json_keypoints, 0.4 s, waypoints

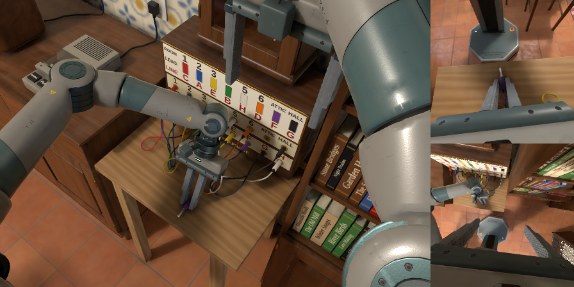R 529 -61 550, 0 0 -100, 6 -100 0, 128. L 530 122 16, -45 -5 -89, -13 99 0, 19. Base. Camera 183 -230 917, 48 37 -79, 64 -77 3
{"right": {"points": [529.5, -60.3, 669.5, 525.3, 13.1, 549.3, 533.5, -134.7, 549.8]}, "left": {"points": [584.7, 128.8, 123.0, 527.9, 141.8, 16.2, 532.9, 102.7, 16.1]}, "base": [0.0, 0.0, 0.000]}

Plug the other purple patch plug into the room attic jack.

{"right": {"points": [529.5, -60.3, 669.5, 525.3, 13.1, 549.2, 533.5, -134.7, 549.9]}, "left": {"points": [584.8, 128.3, 122.1, 529.4, 131.6, 15.3, 531.9, 111.8, 15.2]}, "base": [0.2, 0.0, 0.000]}
